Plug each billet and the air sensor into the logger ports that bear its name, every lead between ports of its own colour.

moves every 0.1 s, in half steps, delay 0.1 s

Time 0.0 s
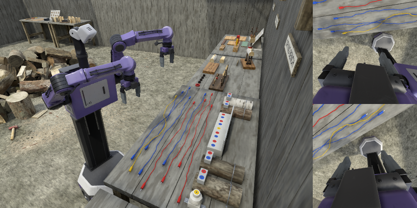C532 R465643496500600500431500428094e389598461 L522624586500600500430500428094e442577559

hold
R500494500 L500494500
R500482500e500482500 L500482500e500482500
R500464500e500464500 L500464500e500464500
R500444500e500446500 L498444501e500448500
R498432501e499438502 L498432501e499440504
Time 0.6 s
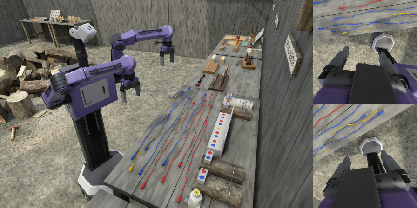C532 R465640496500600500431500428094e389594461 L522621586500600500431500428094e442573559

R498432501e499438502 L498432501e499440502
R498438501e499440502 L500436500e501442502
R500444500e500444500 L500444500e500444500
R500450500e501446498 L500450500e499446498
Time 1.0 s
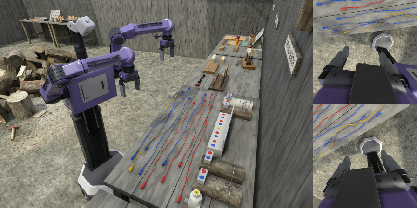C532 R465629496500600500431500428094e389584461 L521610586500600500431500428094e442563560

R500462500e503454495 L500462500e501450496
R500478500
hold
hold
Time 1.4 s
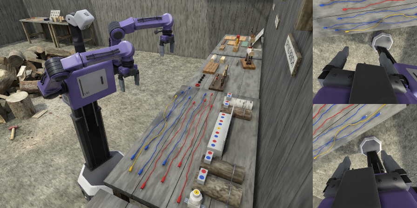C532 R465623496500600500431500428094e389578461 L521604586500600500430500428094e442557559

hold
hold
hold
hold
B501500504
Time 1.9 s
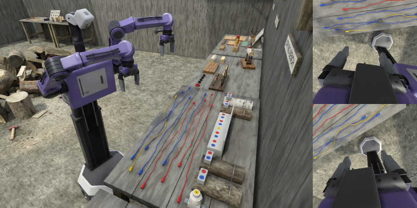C532 R465623496500600500431500428094e389578461 L521604586500600500431500428094e442557559

B502500511
B504500522
B506500532
L501500504 B508500541
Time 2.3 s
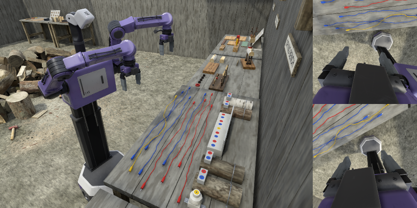C532 R470623501500600500436500423094e395578460 L520604595500600500436500424094e443557562

R503500503 B509500550
B511501558
B512501565
B513501571
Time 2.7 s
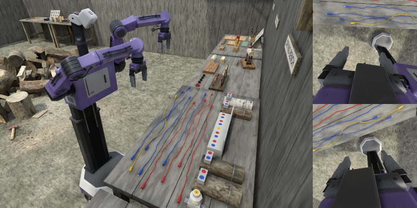C532 R481623515500600500450500414094e414578462 L515604616500600500449500414094e445557569

L500500502 B514501576
B515501581
B516501584
L500500502 B516501586
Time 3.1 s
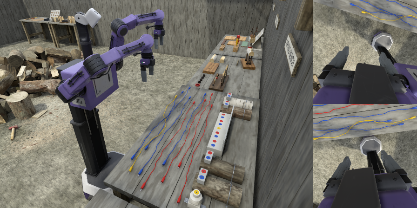C532 R492623533500600500468500405094e438578469 L504604639500600500468500405094e444557581

B516501586
B516501586
L498500501 B516501585
B516501582
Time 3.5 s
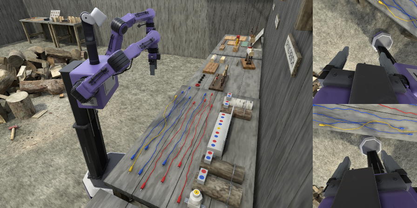C532 R499623558500600500492500400094e463578483 L485604664500600500492500400094e441557592

B515501578
B514501573
B512501567
L499498497 B511501559
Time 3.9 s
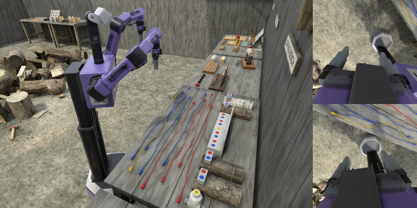C532 R500623582500600500515500401094e481578499 L462604682500600500515500401094e437557602

B509501551
B508501542
B506501533
L501500499 B505501523
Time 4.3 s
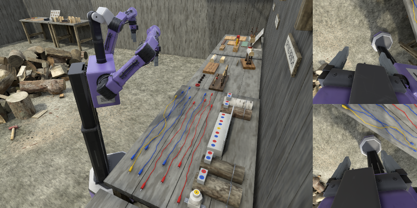C532 R498623594500600500527500404094e490578510 L449604689500600500526500404094e433557607

R500500497 L503500497 B503500514
R501500496 L503500497 B502500503
B502500492
B504500480
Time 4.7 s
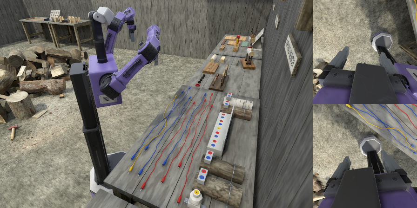C532 R499623595500600500527500404094e491578512 L449604690500600500527500404094e433557607

B508500467
L506500497 B511500455
R505500497 B513500444
L508500496 B515500436
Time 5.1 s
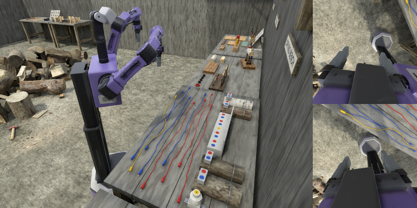C532 R509623583500600500514500401094e490578503 L473605683500600500514500401094e443557604

B518499428
B519499422
B520499418
R502500496 B520499416
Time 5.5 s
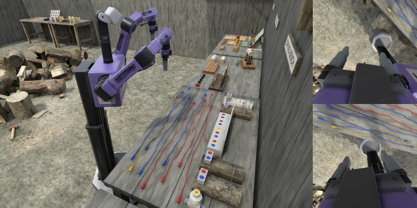C532 R521623560500600500492500400094e486578487 L508604666500600500492500400094e462557596

R499500497 L501498498 B521499415
B520499416
B520499420
B518499425
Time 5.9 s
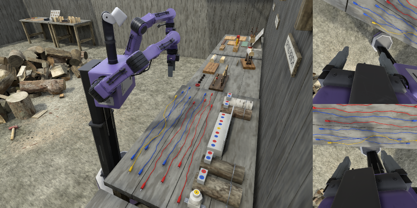C532 R529623534500600500470500405094e478578470 L540604640500600500470500405094e479557583

B516499432
L498500502 B514499441
L496500504 B512499452
B509500464
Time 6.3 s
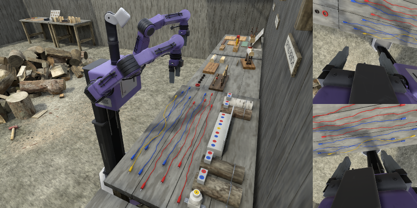C532 R530623517500600500456500410094e469578460 L557604620500600500456500410094e490557571

R500500504 B506500476
L496500506 B503500489
hold
hold
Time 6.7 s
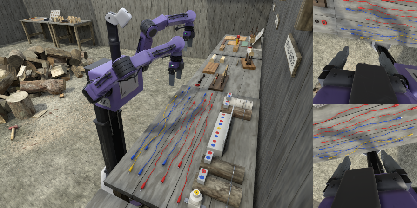C532 R530623512500600500452500412094e467578458 L561604614500600500452500412094e492557567

L498498504
R500500500
hold
hold
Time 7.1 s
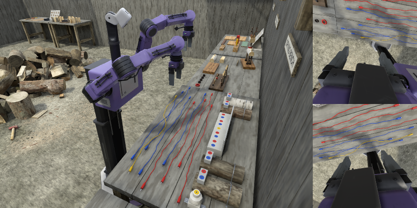C532 R530623512500600500452500412094e467578458 L561604615500600500452500412094e492557567

hold
hold
E495501
E475506
E448513
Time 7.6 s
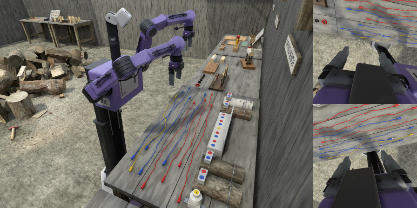C532 R530623513500600500453500412094e467578458 L561604615500600500452500412094e492557567

E429518
E430518
E451513
hold
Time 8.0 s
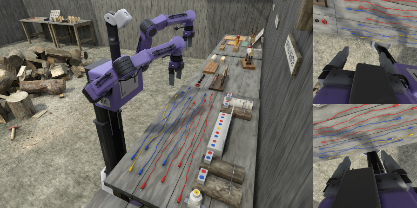C532 R530623512500600500453500412094e467578458 L561604615500600500452500412094e492557567

hold
hold
hold
hold
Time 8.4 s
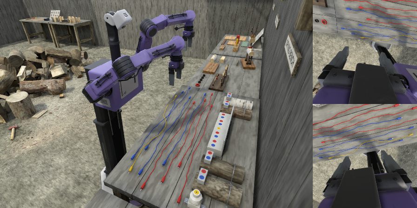C532 R530623512500600500452500412094e467578458 L561604615500600500452500412094e492557567

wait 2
R504500499499500498500
R513502494497500492500
R528504488497500486500
R544504480494502477500
R561504475493502468500
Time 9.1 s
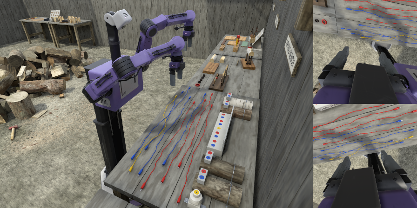C532 R534624511506600499452502412094e467578457 L561604615500600500452500412094e492557567

R576500469490500459500
R592494466489500449500
R604486464490498440500e500516477
R615474466489494432500e501520472
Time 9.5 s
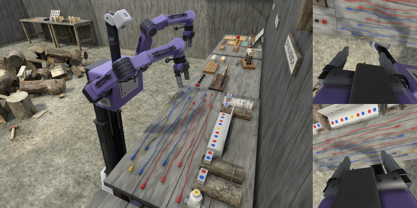C532 R550623505535593493454511412094e467579455 L561604615500600500452500412094e492557567

R621458471491490425500
R624440478491486419500
R619424488494480415500
R609410504494472411500
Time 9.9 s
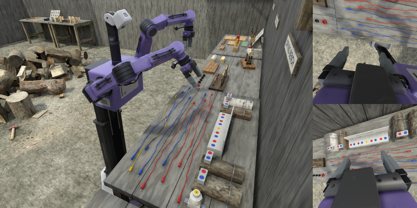C532 R567616502567574493466522409094e467583451 L561604615500600500452500412094e492557567

R593398523496462410500
R570390543496454410500e493528462
R544392559493444413500e491526463
R522412562485438420500e488522466
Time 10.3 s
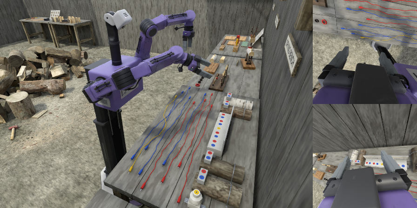C532 R581597509595528514506529404094e467587445 L561604615500600500452500412094e492557567

R505452556469434430500e484518467
R492504543453432444500e481512471
R476564529439430460500e479508471
R457622517427426479500e477506472
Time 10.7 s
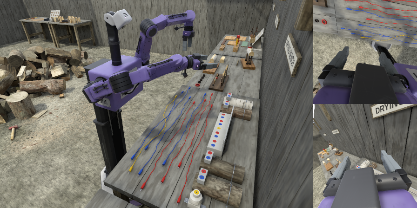C532 R580595515591506541541503409094e464589441 L561604615500600500452500412094e492557567

R439676496418428501500e477506472
R422720466410432521500
R408752424403440538500e474502475
R392766379399450550500e475502477
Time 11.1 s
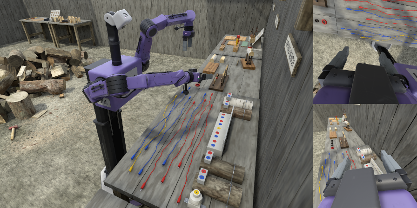C532 R568631510566541563575466443094e460590436 L561604615500600500452500412094e492557567

R380764330396460560500e475502477
R371748287393474565500e476502479
R363716253390484568500e476500481
R360678231390494566500e478500484
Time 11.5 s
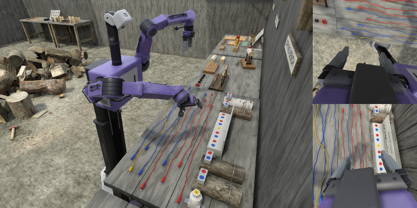C532 R551666482540583539591469473094e456591432 L561604615500600500452500412094e492557567

R360632220390500562500e478500484
R365590221394504556500e480502486
R374550235399506550500e481500488
R385516254403508542500e484500491
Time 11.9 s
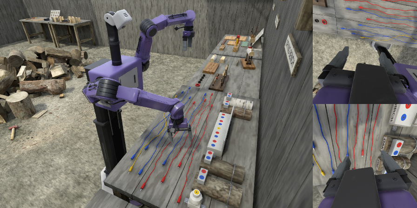C532 R530684439511598485598487486094e452591429 L561604615500600500452500412094e492557567

R398490281409508536500e487500492
R413470310417508529500e489500493
R426460342428506525500e489500493
R441456372437504520500e492500494
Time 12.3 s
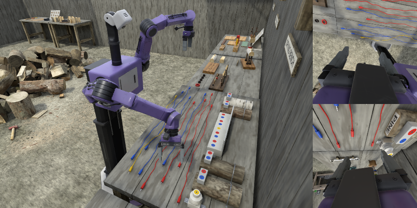C532 R516682406494581442599497485094e449592427 L561604615500600500452500412094e492557567

R454458399448502516500e494502496
R468464426459502510500e495500498
R478474450473502507500e497500499
R489484474484500503500
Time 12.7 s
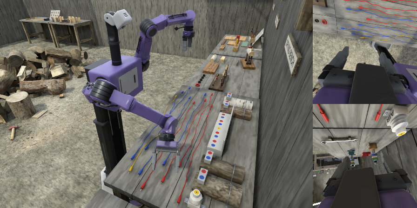C532 R510676392488564424599500485094e448592426 L561604615500600500452500412094e492557567

R494492489
hold
hold
R500502500 L502504499
R506510498 L518530490503504501500
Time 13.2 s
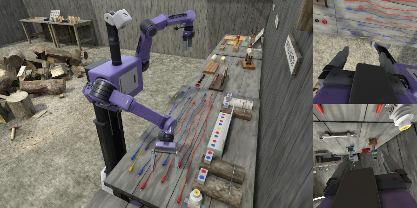C532 R509675390488562422599500485094e448592426 L561604615500600500452500412094e492557567

R509520495 L536562481507512502500
R514528493 L550586474515522506500
R516532492 L558596471522532507493e548536456
R516530492 L558596471526538508500
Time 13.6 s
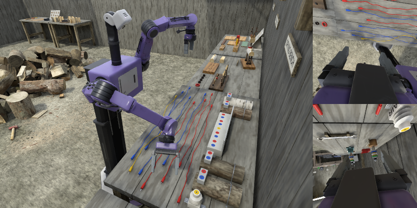C532 R510678390488562422599500485094e451594427 L566613612498600505446503416093e497560564

R514530493 L556594472529540509494e542540458
R514528493 L552590473529542509500e534530476
R513528494 L553588475529542509494e530522489
R514526493 L553588475529542509500e531516498
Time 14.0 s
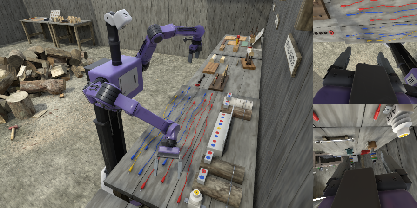C532 R513683389488562422599500485094e454597427 L575628608495598521428511431075e504565559

R514528493500500500487 L555590475529542509494e534518501
R516528492 L556590472528542507500e537520502
R516528492500500500488 L556590472528542507493e540526501
R516526492 L555588470528542507500e542538487
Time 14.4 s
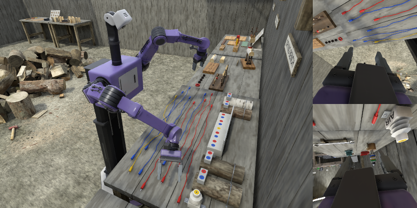C532 R515688387488562422599500484069e457601428 L585645603497592539412516454062e510569559

R516526492500500500488 L555588470528542507494e545550476
R518526492 L555588470529542509500e546554473
R518526490500500500488 L555590470529542509494e546560473
R518526490 L555590470529542509500e543566470
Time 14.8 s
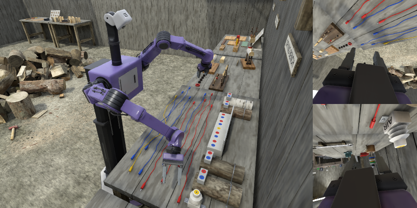C532 R518692386488562422599500484045e460605428 L593657599502586551404517476050e518577556

R518526492500500500489 L556590472528542507493
R518526492 L556588472528542507500
R518524492 L553588471528542507494
R518524492 L553590471529542509500
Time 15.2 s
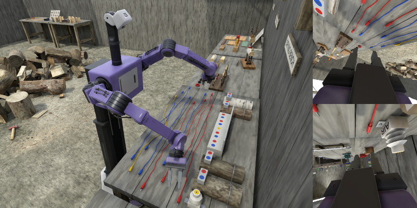C532 R521696385487562422599500484034e463610430 L602671595511577562401513501037e524589551

R518524492 L551592472529542509496
R518524492 L550594472528542507500
R520524491500500500497 L546596473528540507500
R520522491499500498497 L539594478523534505500
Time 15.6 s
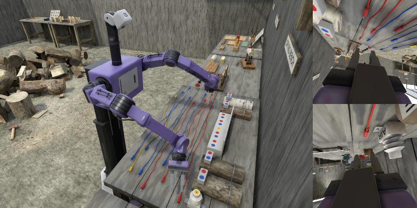C532 R524700383487562422599500484031e466614431 L611688590524567571404505528033e529605547

R518522490 L532588483518526504500
R514518493 L522576490
R511514494500498500500 L513560494504508501500
L506536498
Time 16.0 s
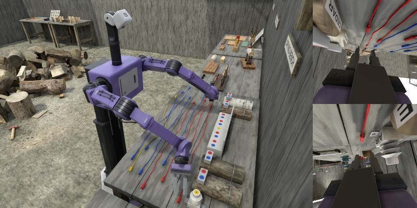C532 R527703382487562422599500484031e468618433 L615701588530562573408500538033e531618547

L502518499
hold
hold
hold
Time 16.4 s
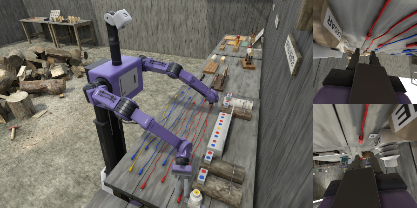C532 R527704381488562422599500485031e468619433 L616704587531562572408500539033e532620547

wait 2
R500520506500504500497e505524502 L497520499500502500493
R500540511500506500500 L495540498500502500490
R500558513500508500500 L493558498500504500500
R500560511500506500500 L496560499
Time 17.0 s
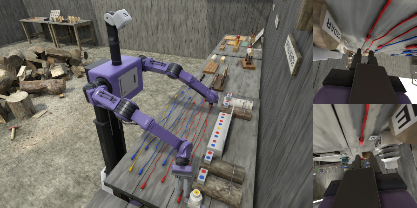C532 R527707382486562422598500483028e470623434 L615707587531562572408500540023e532623547

R501552508500504500500 L497552499
R499540504 L498540501
R499526503 L497524499
hold
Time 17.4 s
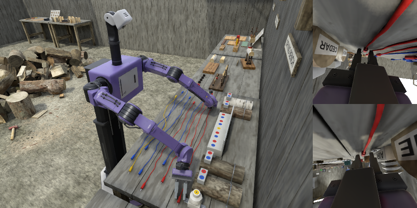C532 R527715383484561423598500480027e472629437 L615716587532562572409500541023e532629548

hold
R498512501503500501472 L499506498501500502477
hold
hold
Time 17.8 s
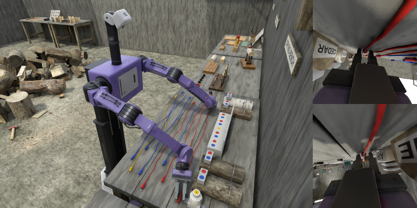C532 R527715384485561422598499480012e472629437 L614716587532561572409500541011e532629548

L504506499
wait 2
R485478505504504499500 L500482500497498499500
R471446514506508494500 L494460502492496496500
R464422519511516483500e454406453 L492442503485490493500
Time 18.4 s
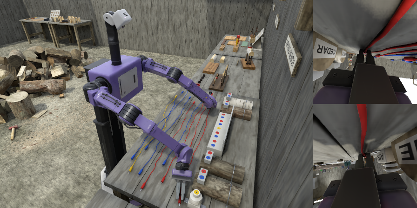C532 R526713384484562423598499479012e470625435 L615714587532562572408501540011e532627547

R464416523514524474500 L485436501475482490500
R469424528517528469500 L485444499468476488500
R481434530518530466500 L489452493464472487500
R492442532520530466500 L494462487464470487500
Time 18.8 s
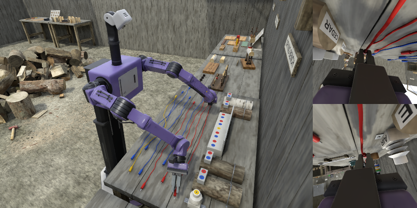C532 R521701388485571431593486466012e462611429 L612705587529571565405512529011e531614547

R499446534520530466500 L494464483462470488500
R505448539520530466500 L495466479461470486500
R510452541520530466500e466468487 L493466475461470486500
R518458545520530466500 L495468472461470486500
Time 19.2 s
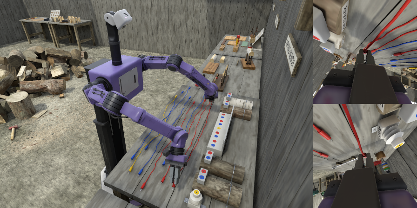C532 R521693394489580442582474449012e456604426 L612699584525581553403524509011e531604551

R525464546520530466500 L495472468463470485500
R531468546520530466500 L497474467463470485500
R534472548520530466500 L498478463461470486500
R535474547520530466500 L498478463461470486500
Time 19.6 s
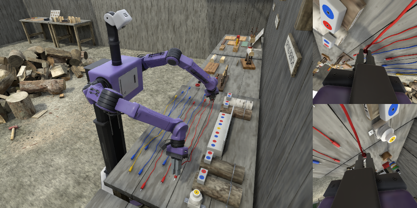C532 R525688400495587451569467435012e453600425 L611695579524588542406531490011e530596554

R538478548520530466500e488492496 L499480460461472486500
R540482549520530466500 L499482460463472485500
R542486549520530466500 L500486458461472486500
R544488548519530464500 L500488458461470486500
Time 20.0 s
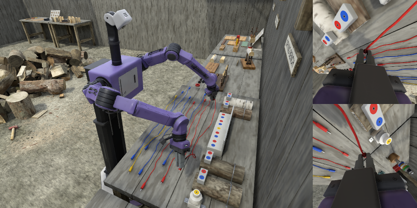C532 R531684409506592462547464420012e452599425 L611692572527593525413534465011e530590558

R544488548519530464500 L502488457461470486500
R544488548519530464500 L502488457461470486500
R544488548520528466500e497500499 L501488455463472485500
R546490547520528466500e497502499 L503490453463472485500
